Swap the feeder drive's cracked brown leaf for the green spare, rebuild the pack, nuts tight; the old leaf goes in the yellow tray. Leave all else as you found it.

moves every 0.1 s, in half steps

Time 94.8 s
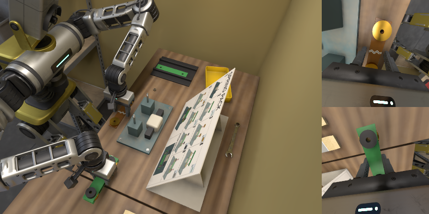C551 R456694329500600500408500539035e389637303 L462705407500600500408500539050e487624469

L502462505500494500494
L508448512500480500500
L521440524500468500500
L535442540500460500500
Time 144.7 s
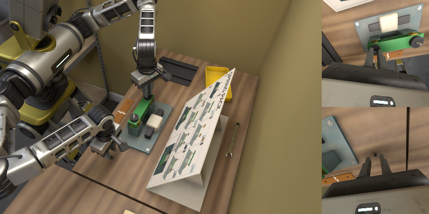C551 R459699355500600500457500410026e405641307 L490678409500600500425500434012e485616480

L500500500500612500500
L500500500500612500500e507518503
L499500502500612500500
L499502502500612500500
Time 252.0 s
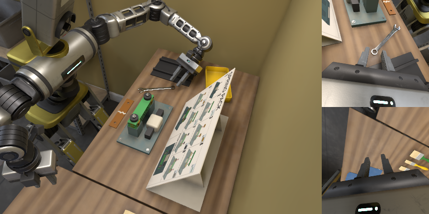C551 R424668315500600500598500522032e358641302 L519699446441567454439500579034e496647515

L492514493
L486526488
L487528490
L491522494
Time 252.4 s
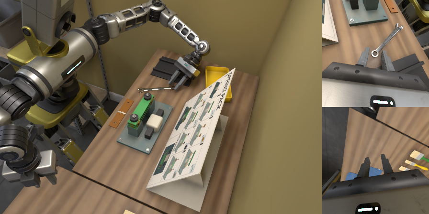C551 R424668315500600500598500522032e358641302 L516704445441566454439500579034e496649515

L494512498
hold
L500504500503500499466
hold
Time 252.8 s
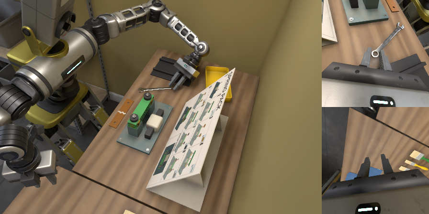C551 R424668315500600500598500522032e358641302 L516705444441567455439500579021e496649515

hold
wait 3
L498498499
L498492499
L500484500
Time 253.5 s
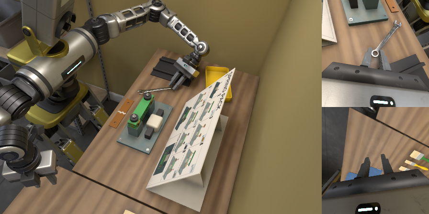C551 R424668315500600500598500522032e358641302 L516704444442567455439500579021e496649515

L502480501
L500484500
hold
hold
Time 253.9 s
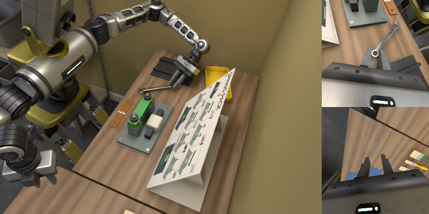C551 R424668315500600500598500522032e358641302 L516701444442567455439500579021e495648515

L500498500499500502500
hold
hold
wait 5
L511492511500488500500
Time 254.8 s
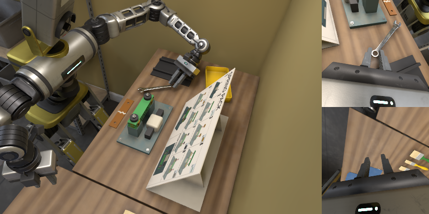C551 R424668315500600500598500522032e358641302 L516701444441567455439499579021e495648515

L526482521500476500500
L540472534498466499500
L553470541500460500500
L563474547500452500500
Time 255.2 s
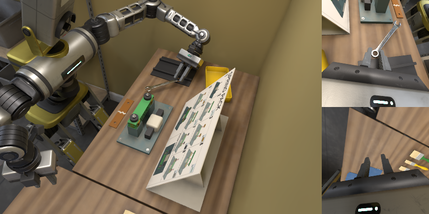C551 R424668315500600500598500522032e358641302 L523697450452567444424500565021e490648522

L568478549500448500500
L571482544499450502500
L567486536499454502500
L564490524500458500500
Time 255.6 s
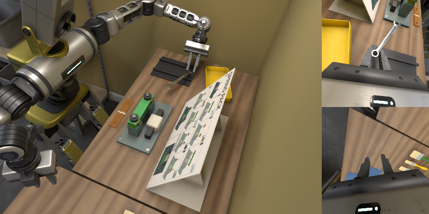C551 R424668315500600500598500522032e358641302 L539692460478567429404499529021e485648526

L561490514501462498500
L558492506501466498500
L556496499500470500500
Re500502500 L557496488500472500500e514492486
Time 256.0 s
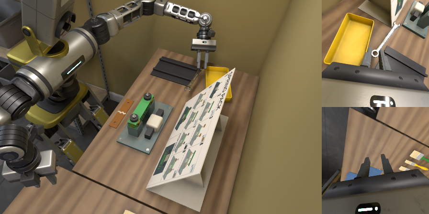C551 R424668315500600500598500522032e358641302 L552690462497567426400499503021e486648526

L556496480500474500500e518490482
L553494472500476500500e522492479
L551496465498478499500
L551496454498480499500
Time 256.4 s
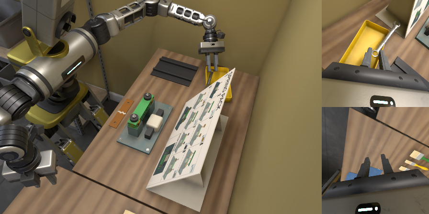C551 R424668315500600500598500522032e359641302 L564689456511567426401499485021e490646521

L553498444500484500500
L550498430501486498500
L546498419501490498500
L537500414500494500500
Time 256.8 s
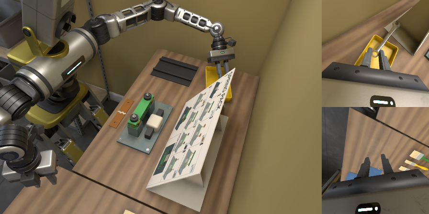C551 R424668315500600500598500522032e359641302 L575689441519567428403500475021e499645510

L530502411500496500500
L523504412
L517508416
L509512424498502499500e521500442
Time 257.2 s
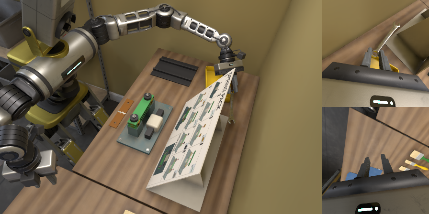C551 R424668315500600500598500522032e359641302 L580690422520567429404500473021e506645495

L507514429
L505514435500502500500
L501520440500502500500
L500522446
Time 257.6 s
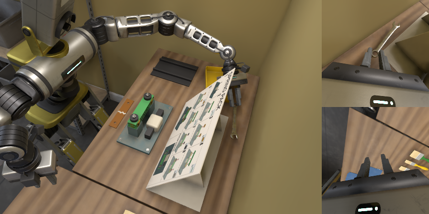C551 R424668315500600500598500522032e358641302 L581694408518567428403500475021e509647484

L498522452498502499500
L498522458
L500522463500502500500
L500522468
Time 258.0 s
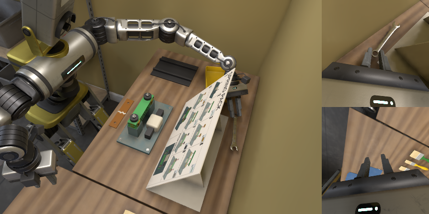C551 R424668315500600500598500522032e358641302 L581699398517567428403500476021e511650475

L499522470
L500524483
L500522494
L500512500
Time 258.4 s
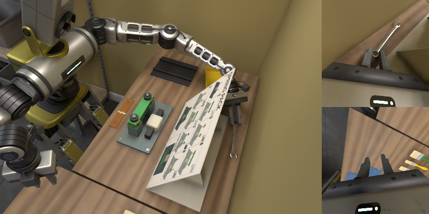C551 R424668315500600500598500522032e358641302 L581704394517567428403500476021e511653470

hold
hold
L500502500500500500515
L500502500500500500509
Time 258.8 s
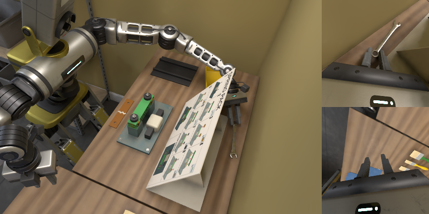C551 R424668315500600500598500522032e358641302 L581705394517567428403499476022e511654470

hold
hold
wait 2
L499498502
L501488503
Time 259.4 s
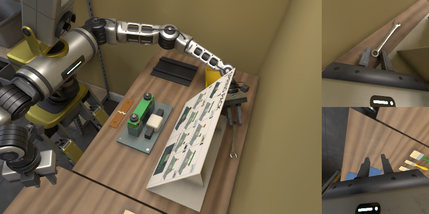C551 R424668315500600500598500522032e358641302 L581704394517567428403500476030e511654471

L503476508
L505470524
L508470544
L509468562
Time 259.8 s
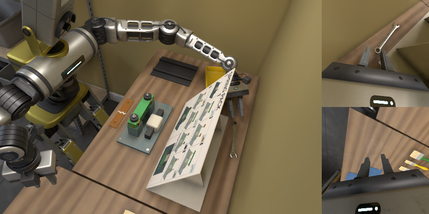C551 R424668315500600500598500522032e358641302 L582698401517567428403500476030e511651475

L505466573
L494462584
L479464589
L461466590e468472599
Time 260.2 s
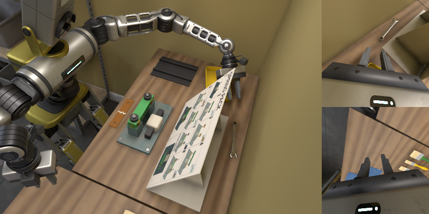C551 R424668315500600500598500522032e358641302 L580690419518567428403500476030e508646491

L446468586500500500524e458474604
L434474572502500501500e449482598
L428480561506502502500e449488583
L420484549514502503500e451484568
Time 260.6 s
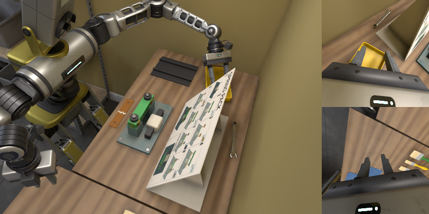C551 R424668315500600500598500522032e358641302 L565685435517569430403500476054e497642512

L413488544523504507500
L402490538529510508500
L394492532534516507500
L386494525534520507500
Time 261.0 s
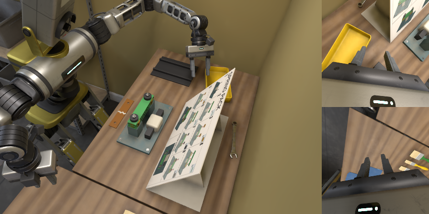C551 R424668315500600500598500522032e359641302 L543683443509583445401501484054e488640523

L385496518535522505500
L386496510535522504500
L387496502535522504500
L386498493533522503500e506476490
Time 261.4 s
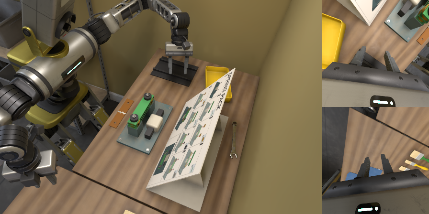C551 R424668315500600500598500522032e359641302 L518682445501594467400501500054e484640526

L389500485534524501500
L391502477535524499500
L395504470533522498500
L406504466527520498500
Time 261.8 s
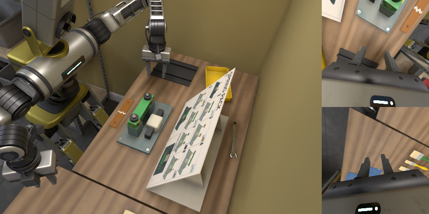C551 R424668315500600500598500522032e359641302 L495683440499600491401501517054e490631519

L416506462522518498500
L416510451513520499500e537440409
L415512438507522499500
L420514426502522501500
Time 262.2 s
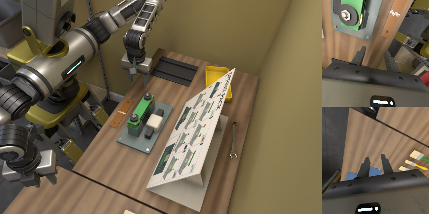C551 R424668315500600500598500522032e358641302 L477685428501600501405500532054e498619499

L425520418499520502500
L434524413499512502500e516472366
L442526414e503480370
L457524426497502501500e497492395
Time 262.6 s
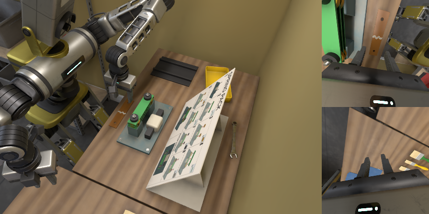C551 R424668315500600500598500522032e359641302 L464690411500600501408500539054e501612470

L471520445
L486510471
L496502488
hold
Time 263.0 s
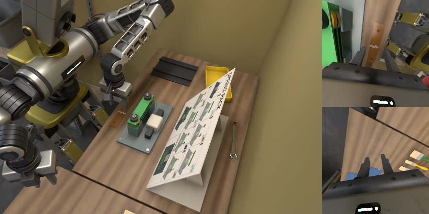C551 R424668315500600500598500522032e358641302 L461692405500600500408500539054e501612461

hold
hold
L503522503
L503542508
L505550509
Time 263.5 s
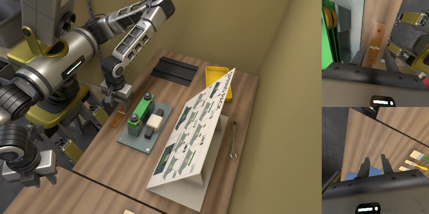C551 R424668315500600500598500522032e358641302 L461696406500600500408500539054e502615460

L504550506
L502544505
L501534503
L500518500
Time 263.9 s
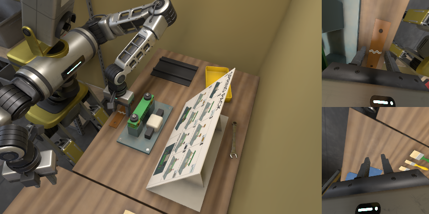C551 R424668315500600500598500522032e358641302 L462706407500600500408500539054e504619457

hold
hold
L502500501500500500460
L502500501500500500460
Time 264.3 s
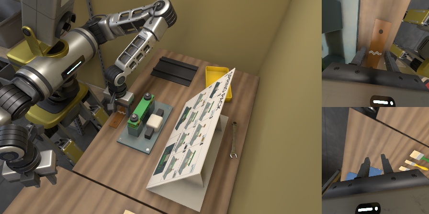C551 R424668315500600500598500522032e358641302 L462706407500600500408500539049e504620457

L500500500500500500460
L500500500500500500490
L500500500500500500490
L500500500500500500490
L500496500
L500486500
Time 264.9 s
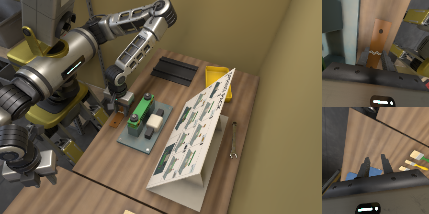C551 R424668315500600500598500522032e358641302 L462706407500600500408500539035e504620457

L502470501
L506442502500498500500
L514416508500496500500e483458547
L527404513500494500500
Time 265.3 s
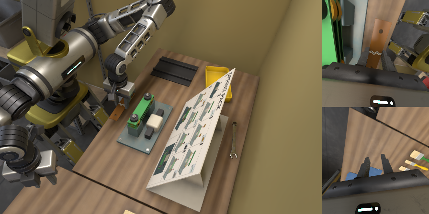C551 R424668315500600500598500522032e358641302 L464692408500600499407500537035e502614464

L539402520500492500500
L553408528502492501500
L566418533502492501500
L579432539503492499500
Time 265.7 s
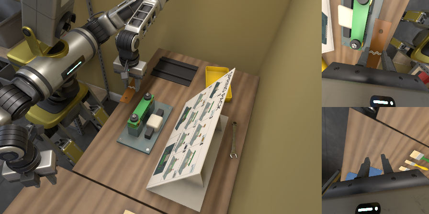C551 R424668315500600500598500522032e358641302 L477672414499600500405500532035e499611481

L586444544501494498500
L591456546500494500500e489516565
L597466548500492500500e489516554
L601474550501492498500
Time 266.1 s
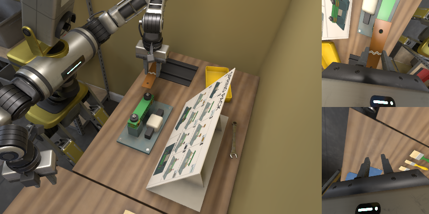C551 R424668315500600500598500522032e358641302 L497663424499600499404499527035e497614496

L603482550503492499500
L603492550503492499500
L603500550501492498500
L602506552501494498500
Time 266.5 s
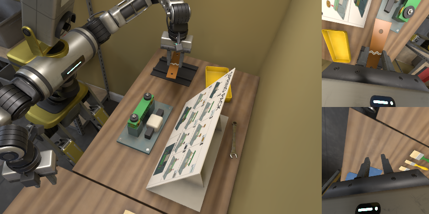C551 R424668315500600500598500522032e358641302 L519661435499600499402499522035e497620502

L602512552503494499500e501514509
L603522550503492499500
L602528548502492496500
L599538549502492496500
